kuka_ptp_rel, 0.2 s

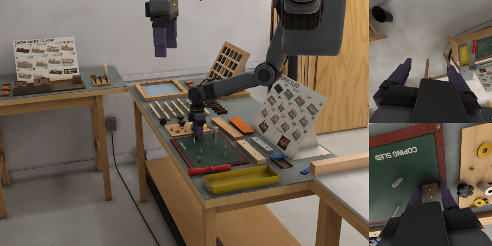R joints 13 5 18 59 -3 -73 -45, 464 -387 28, 0 0 -100, 49 -87 0, 48. L joints 0 135 4 111 -74 43 119, 371 466 632, 0 0 -100, 0 -100 0, 94. Torso joints 781. Base. Camera 62 1597 883, 21 -91 -36, -98 -22 -2

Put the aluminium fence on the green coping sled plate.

R: PTP_REL {A1 -0.28, A2 -0.10, A3 0.01, A4 0.81, A5 -0.03, A6 -0.52, A7 0.04}
